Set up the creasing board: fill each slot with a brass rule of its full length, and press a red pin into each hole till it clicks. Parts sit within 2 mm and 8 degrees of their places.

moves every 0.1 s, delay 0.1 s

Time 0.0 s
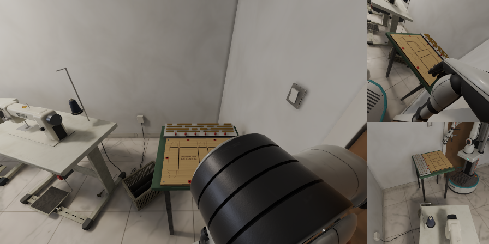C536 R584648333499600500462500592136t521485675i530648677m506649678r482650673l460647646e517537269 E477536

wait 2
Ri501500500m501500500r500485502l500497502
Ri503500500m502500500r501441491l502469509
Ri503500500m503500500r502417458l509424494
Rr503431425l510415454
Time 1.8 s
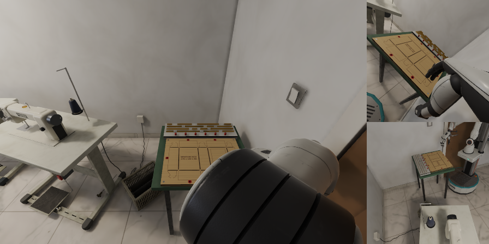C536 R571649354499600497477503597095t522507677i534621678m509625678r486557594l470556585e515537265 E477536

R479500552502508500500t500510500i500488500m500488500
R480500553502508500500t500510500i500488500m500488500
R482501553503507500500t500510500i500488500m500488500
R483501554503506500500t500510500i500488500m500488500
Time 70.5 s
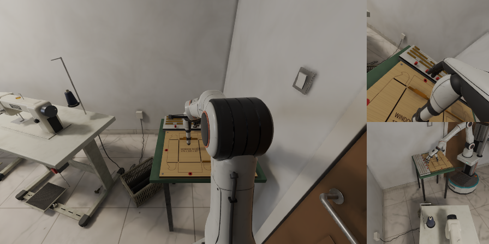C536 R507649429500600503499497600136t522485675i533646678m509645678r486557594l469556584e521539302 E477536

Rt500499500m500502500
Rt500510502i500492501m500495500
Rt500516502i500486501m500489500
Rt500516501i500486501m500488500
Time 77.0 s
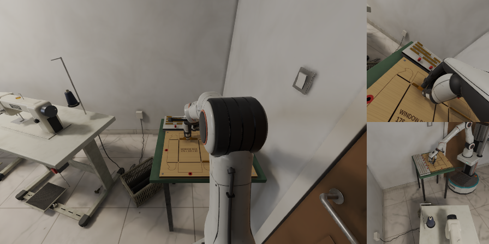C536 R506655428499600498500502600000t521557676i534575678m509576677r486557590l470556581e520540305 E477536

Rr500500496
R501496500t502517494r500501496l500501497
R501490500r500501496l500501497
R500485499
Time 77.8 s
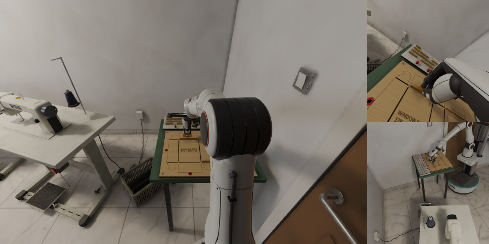C536 R505649428499600498500502600000t521557676i534575678m509576677r486558581l469559574e520539302 E477536

R471499499500500496500
R464499499501500495500
R462499499501499495500
R468500499500499496500
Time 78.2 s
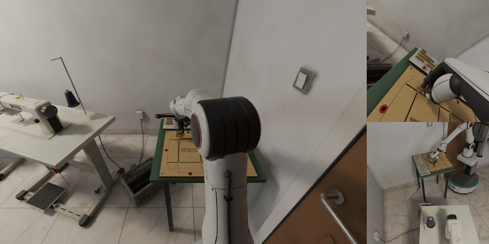C536 R493650425506600499499501600000t521557676i534575678m509576677r486560580l469560572e519542301 E477536

R478499499500500497500
R490502499
R496505499
R500507499
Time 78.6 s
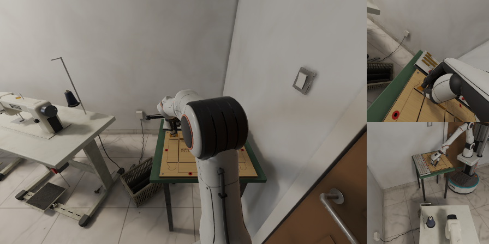C536 R487652425510600499499501600000t521557676i534575678m509576677r486560580l469560572e516543303 E477536

R501506499
R501503499
R501501499
hold
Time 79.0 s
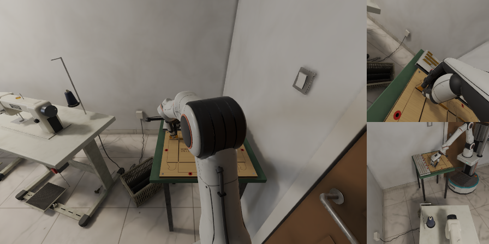C536 R487654425509600499499501600000t521557676i534575678m509576677r486560580l469560572e516543303 E477536

hold
hold
R501500500502500500500
R501503500504501500500
R501504500504501500500
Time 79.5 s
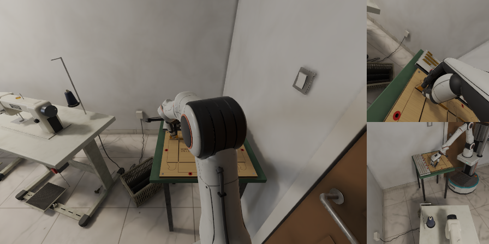C536 R487655425509600502500498600000t521557676i534575678m509576677r486560580l469560572e516543303 E477536

R500504499504500500500
R500503499
R500501499
R501500499
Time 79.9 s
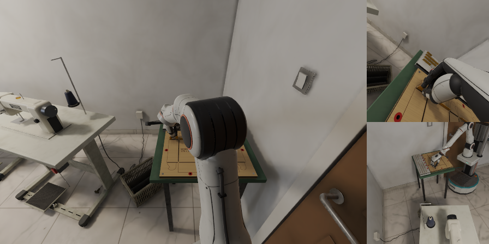C536 R487656426509599505500495600000t521557676i534575678m509576677r486560580l469560572e516543303 E477536

R500500497
R500500497
R500500498500500501500
R500500499500500502500
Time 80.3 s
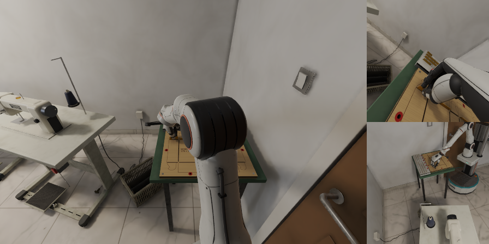C536 R487657425509599505500495600000t521557676i534575678m509576677r486560580l469560572e516543303 E477536

R501501500500500503500
R502503500500500505500
R503504499500500506500
R503504499500500505500
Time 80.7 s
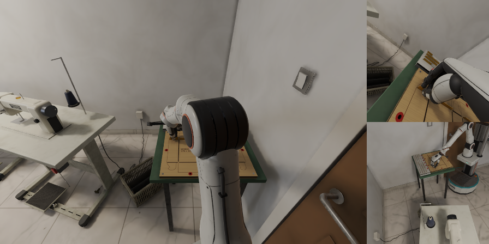C536 R487658425502600505500495600000t521557676i534575678m509576677r486560580l469560572e517543303 E477536

R502504500
R501503500500500501500
R500499499
hold
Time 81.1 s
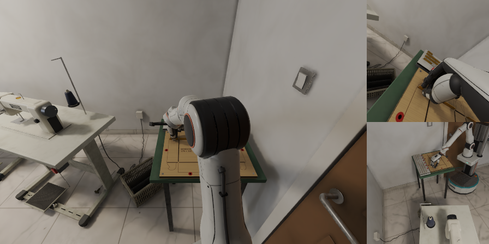C536 R488659425500600505501495600000t521557676i534575678m509576677r486560580l469560572e517543303 E477536

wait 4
Rt502514495i498492497m500494497r500501499
Rt501505498i499497499m500498499
Rt500499500i500501500m500501500r500499500
Rt500499500i500501500r500499500
Rt500499500i500502500m500502500
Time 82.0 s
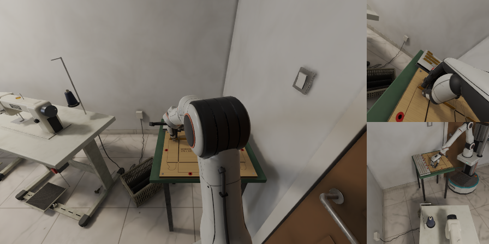C536 R487659425500600505500495600000t521556676i534576678m509577677r486560580l469560572e517543303 E477536

Rt500498500i500502500m500502500
Rt500498500m500502500
Rt500498500
Rt500498500
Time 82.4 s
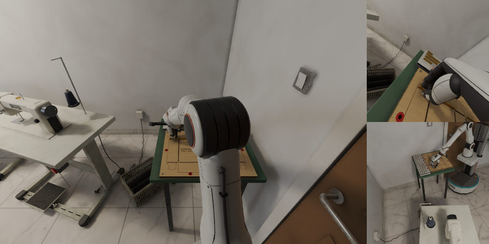C536 R487659425500600505500495600003t521554676i534578678m509579677r486559580l469560572e517543303 E477536

R501495499
R501489499
R501481499i500502500r500500504l500499502
R500477500m500501500r500499505l501497508
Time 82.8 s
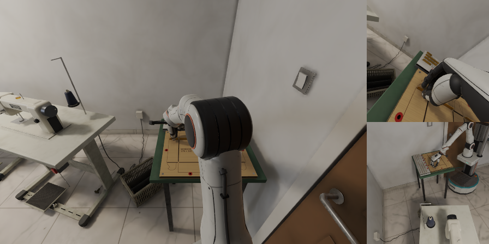C536 R488656425500600505500495600005t521553676i534578678m509580677r486559580l469559572e518542302 E477536

R499479505t501500501r500498510l501498505
R497484511l502497505
R494492523498499500500r500500505l501498504
R491497536497499500500r500500503l501498504
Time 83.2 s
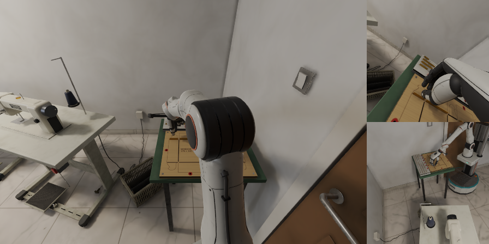C536 R486648431500600504500496600006t521553677i534580678m509580677r486557590l470555580e517543304 E477536

R489500544497500500500r500500503
R488499547498500501500r500500503l500500502
R489498546499500501500
R491499542499500501500t500499500l500501502
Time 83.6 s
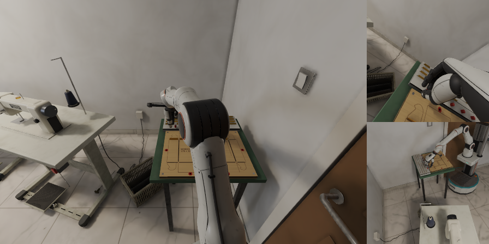C536 R481648448499600499499501600006t522553677i534580678m509580677r486557593l470555583e514551318 E477536

R493502531
R496506518501500500500
R499510508
R501513502
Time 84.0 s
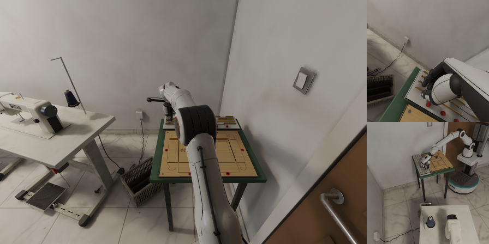C536 R478651460499600497499503600007t521552677i534580678m509581677r486558594l470555585e510563331 E477536

R501514500
R501511500
R500508499
R501505499
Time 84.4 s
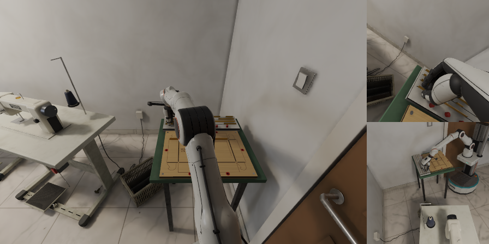C536 R478656460499600498499502600006t521552677i534580678m509579677r486558594l470555585e510564331 E477536

Rm500502502
hold
Rm501504502
Rt500501500
Rt500503500i500497500m500501502
Rt500506500i500494500m500497501
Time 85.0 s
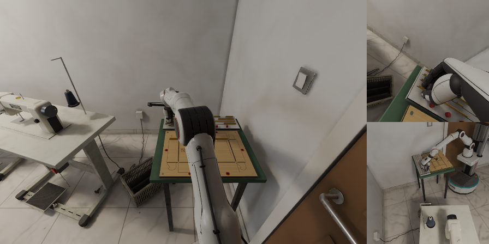C536 R478656461499600499499501600005t522552677i534580678m509578677r486558594l470555585e510564332 E477536

R500504499t500506500i500494500
Rt500504499i499498499m500499500
Rt501510496i499496498m500497498r500500497l501500498
Rt502517494i498493497m499493497r500500496l501501496
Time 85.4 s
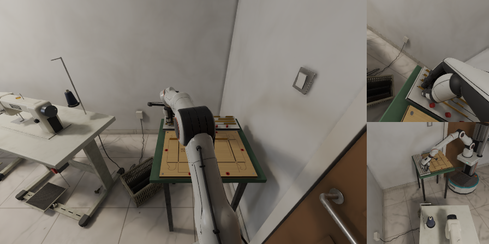C536 R478657461499600498499502600000t521555677i534576678m509576678r486558593l470555584e510564332 E477536

Rt502520493i498492497m499492496r500500496
R501503498i498492497r500500496l501501496
R501502498r500500496l501501497
R501498499m500492496r499500496l501501497
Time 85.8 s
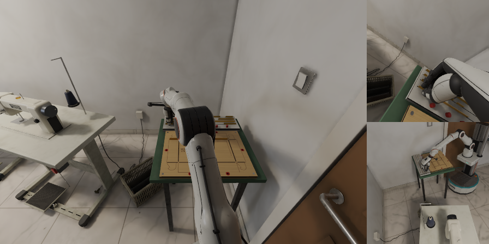C536 R478657461499600498499502600000t521557676i533575678m509575677r486558588l470557579e510564332 E477536

R501493499r499501496l500501497
R501483498
R501475498r500501496l500501497
R501477494
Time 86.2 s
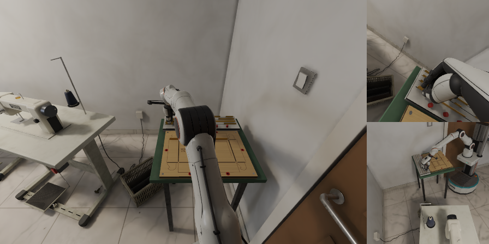C536 R478651460499600498499502600000t521557676i533575678m509575677r486558584l470558575e511562330 E477536

R501485487r500501497l500501497
R503493475500500499500
R504497463r500502498
R505499455500500499500
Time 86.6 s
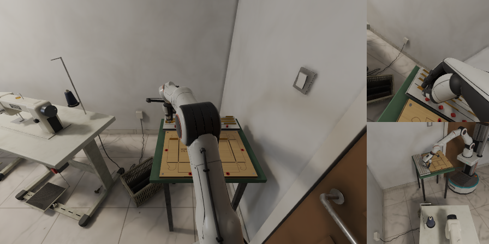C536 R479647452500600498499502600000t521557676i533575678m509575677r486559581l469559573e512557325 E477536

R505499450499500498500
R505500449499500498500
R506500449499500498500
R506500449499500498500
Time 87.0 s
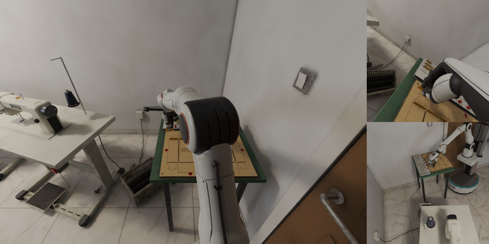C536 R482647429502600500499500600000t521557676i533575678m509575677r486560580l469559572e516543304 E477536

R506500448499500497500
R506500448
R506500449498500498500
R506500449498500498500
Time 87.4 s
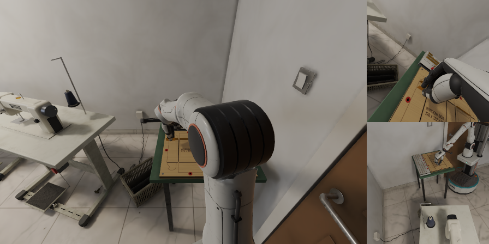C536 R484647409505600500499500600000t521557676i533575678m509575677r486560580l469559572e519538290 E477536

R506500449499500498500
R506500452499500498500
R505501457498500498500
R503504469
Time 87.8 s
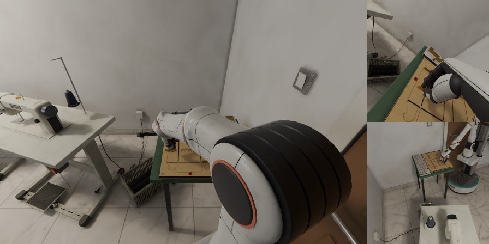C536 R487647386508600501499499600000t521557676i533575678m509575677r486560580l469559572e527535269 E477536

R502507481498500499500
R501511492
R501512498
R500511500
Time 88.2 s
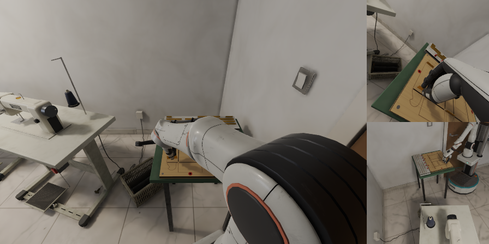C536 R485650383509600499500501600000t521557676i533575678m509575677r486560580l469559572e524533270 E477536

R500507500
R500503500
hold
hold
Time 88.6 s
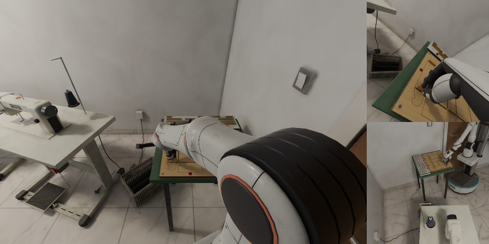C536 R488653381509600499499501600000t521557676i533575678m509575677r486560580l469559572e527535268 E477536

hold
R501500500
R501502500
R501504500
R501505500501499500500
R501504500
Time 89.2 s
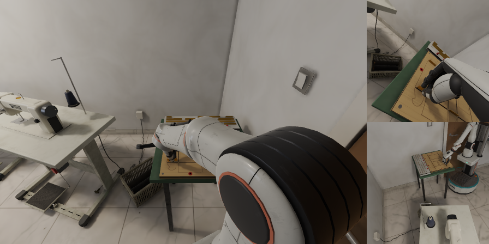C536 R488655381509600500499501600000t521557676i533575678m509575677r486560580l469559572e527535269 E477536

R501503500
R500502499
Rt503518493m499491495r499501499
R500500498
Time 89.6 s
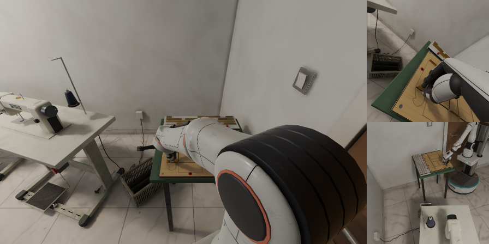C536 R488656381509600500499500600000t521557676i533575678m509575677r486560580l469559572e527535270 E477536

R500500498
R500501499500500501500
R500501500500500502500
R501502500499500503500
